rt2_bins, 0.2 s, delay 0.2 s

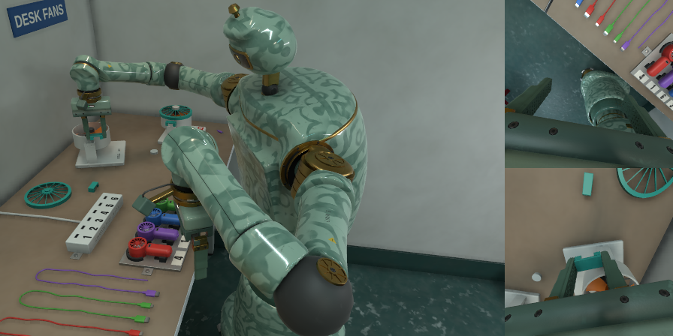R 534 -446 134, 0 2 -100, 100 -3 0, 38. L 369 235 205, 0 0 -100, 0 -100 0, 110. Base. Camera 478 758 707, -33 -79 -51, -94 35 7

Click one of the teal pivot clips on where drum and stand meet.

0 131 124 127 128 128 126 188 128 128 128 128 128 128 0 128 128 128
